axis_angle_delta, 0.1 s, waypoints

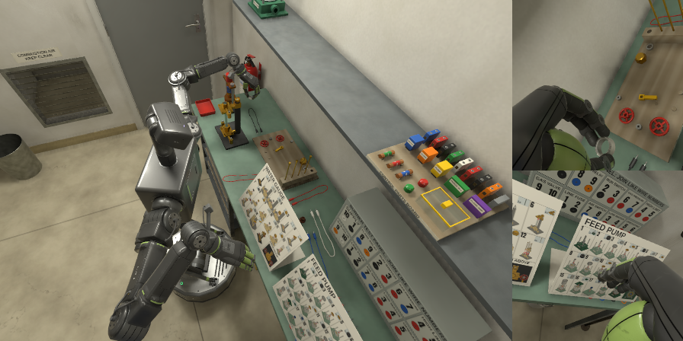R 303 -314 1206, -1 0 -100, 100 1 -1, 96, tips 15 -12 123, 21 106 124, 4 106 125, -13 107 122, -28 104 102. L 292 619 1159, 0 0 -100, -99 15 1, 15, tips 15 -32 124, 23 -63 125, 6 -61 125, -10 -43 56, -22 -41 51. Base. Camera 359 -625 2114, 0 60 -80, 100 6 4

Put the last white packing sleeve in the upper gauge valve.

right position: 0.1 0.0 0.0; rotation: 0.59 -0.47 -0.66 0.6; thumb: 0.0 0.0 0.0
left position: -6.8 -0.3 -0.7; rotation: -0.01 0.00 -1.00 17.8; gripper: 0.1; thumb: 0.2 -1.1 -0.3; index: -0.1 0.5 -0.1; middle: -0.1 0.7 -0.3; ring: 0.0 0.0 0.0; little: 0.0 0.0 0.0
base: 0.0 0.0 0.0
